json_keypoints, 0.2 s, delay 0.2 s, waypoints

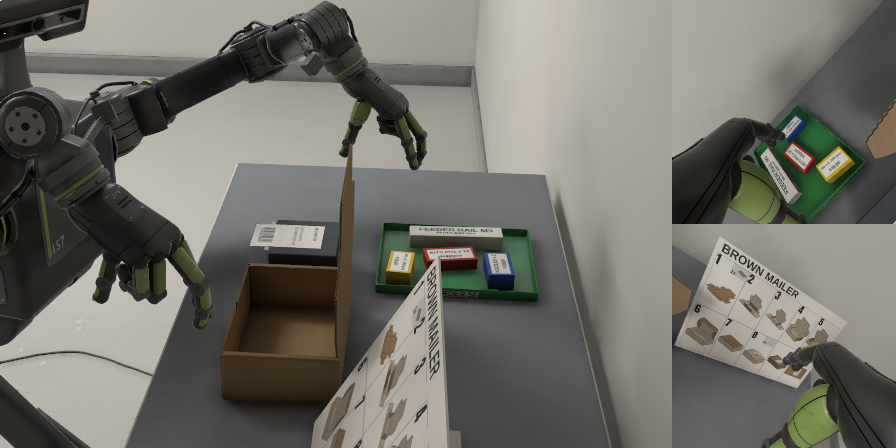R 438 -379 1145, 0 0 -100, 100 0 0, 96, tips 15 -12 123, 24 105 124, 6 106 125, -10 40 66, -22 39 60. L 502 272 1054, -1 0 -100, -100 0 1, 96, tips 15 12 123, 24 -105 124, 6 -106 125, -10 -40 66, -21 -39 60. Base. Camera 913 -1204 1723, -28 84 -46, 95 32 1
{"right": {"points": [438.6, -379.1, 1265.1, 380.3, -378.9, 1145.2, 496.3, -379.0, 1144.9], "thumb": [15.1, -12.3, 123.0], "index": [23.7, 105.3, 124.4], "middle": [6.0, 106.3, 125.3], "ring": [-10.2, 40.0, 65.8], "little": [-21.6, 39.1, 59.8]}, "left": {"points": [502.5, 272.2, 1173.6, 443.9, 272.0, 1053.9, 559.8, 271.7, 1053.3], "thumb": [15.1, 12.3, 123.0], "index": [23.9, -105.3, 124.4], "middle": [6.0, -106.2, 125.3], "ring": [-10.0, -39.9, 65.9], "little": [-21.5, -39.1, 59.7]}, "base": [0.0, 0.0, 0.000]}

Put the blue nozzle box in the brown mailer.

{"right": {"points": [438.5, -379.2, 1265.1, 393.2, -378.9, 1145.1, 483.5, -379.1, 1145.0], "thumb": [15.2, 6.1, 124.4], "index": [23.6, 85.3, 125.3], "middle": [6.0, 88.4, 125.4], "ring": [-10.2, 40.1, 65.8], "little": [-21.3, 39.2, 59.8]}, "left": {"points": [575.5, 275.4, 1133.6, 529.8, 270.5, 1014.0, 619.4, 279.4, 1013.3], "thumb": [15.2, -6.6, 124.4], "index": [23.8, -85.3, 125.3], "middle": [5.9, -88.3, 125.3], "ring": [-10.1, -40.0, 66.3], "little": [-21.0, -38.2, 60.2]}, "base": [0.7, -0.6, 0.000]}
